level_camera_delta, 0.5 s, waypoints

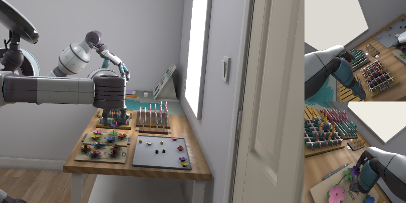R -151 484 1878, 0 100 0, 87 0 49, 19, tips 24 30 133, 25 85 135, 9 54 86. L -199 297 2176, 0 100 0, -100 0 2, 119, tips 21 14 152, 30 -130 154, 6 -130 154. Camera 538, 1 18 98, 100 -7 0

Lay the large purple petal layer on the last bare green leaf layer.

R496509509501498500498t500500499i500499499m500501500 L500499499500500500500
